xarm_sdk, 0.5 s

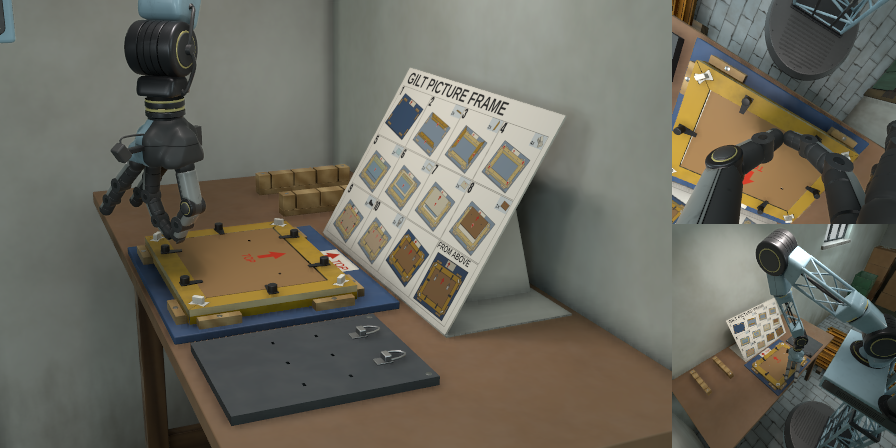R 392 0 93, 0 0 -100, -40 92 0, 0, tips 0 -12 175, 30 126 155, 0 8 176, -30 127 155. Base. Camera 26 -1308 538, 42 85 -31, 90 -45 0
arm.set_servo_cartesian([392.0, 0.3, 93.2, -179.8, 0.1, -156.2])
arm.set_gripper_position(0)
arm.move_thumb(0.0, -12.1, 175.1)
arm.move_index(30.3, 126.4, 155.2)
arm.move_middle(0.0, 8.2, 176.1)
arm.move_ring(-30.3, 126.5, 155.2)
base.move(0.0, 0.0, 0.0)

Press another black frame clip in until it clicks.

arm.set_servo_cartesian([397.4, 74.6, 99.6, -179.9, 0.0, -156.2])
arm.set_gripper_position(3)
arm.move_thumb(0.0, -10.2, 174.5)
arm.move_index(30.3, 126.4, 155.1)
arm.move_middle(0.0, 6.3, 175.3)
arm.move_ring(-30.3, 126.6, 155.1)
